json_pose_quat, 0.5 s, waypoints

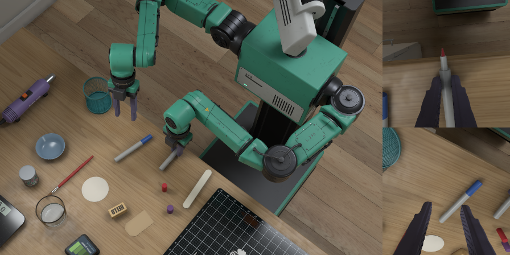R 420 -307 106, 19 16 -97, -35 93 8, 40. L 380 -140 14, -1 0 -100, 0 100 0, 13. Camera 964 283 1571, -38 -25 -89, -62 78 5
{"right": {"position": [0.420, -0.307, 0.106], "rotation": [0.108, -0.173, 0.977, 0.062], "gripper": 0.040}, "left": {"position": [0.380, -0.140, 0.014], "rotation": [0.003, 0.002, -1.000, 0.002], "gripper": 0.013}}

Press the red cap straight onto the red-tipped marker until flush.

{"right": {"position": [0.442, -0.239, 0.096], "rotation": [0.146, -0.294, 0.941, 0.087]}, "left": {"position": [0.399, -0.100, 0.074], "rotation": [0.051, 0.075, -0.995, 0.044], "gripper": 0.000}}
